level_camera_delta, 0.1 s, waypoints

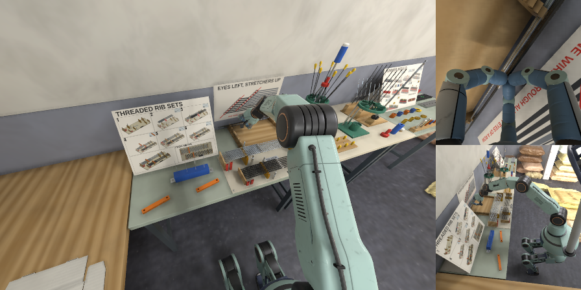R 167 537 750, -20 76 61, -25 -65 72, 2, tips 0 -10 133, 7 5 133, -7 5 133. Base. Head -18 45. Camera 586, 0 71 71, 100 0 0

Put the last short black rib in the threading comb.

R510480470499500500498t500504497i495497496m505497496 B499499500 E505500
